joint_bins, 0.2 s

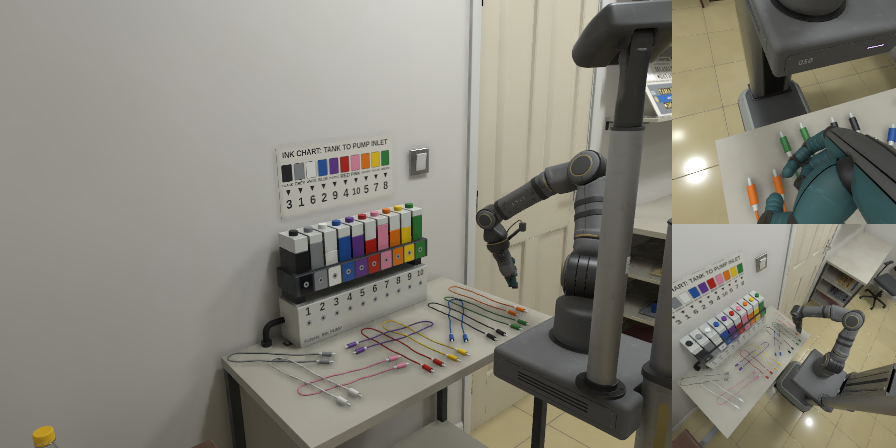R joints 70 31 63 115 140 -72 75, 352 -159 113, 6 -65 -76, -54 62 -57, 11, tips 15 23 91, 15 56 92, 5 37 63. Torso joints 532. Base. Camera -468 1073 696, 79 -56 -26, -59 -81 -5

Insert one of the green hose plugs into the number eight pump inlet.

118 155 110 102 152 106 147 34 128 128 128 128 128 128 128 128 128 128 128 128 128
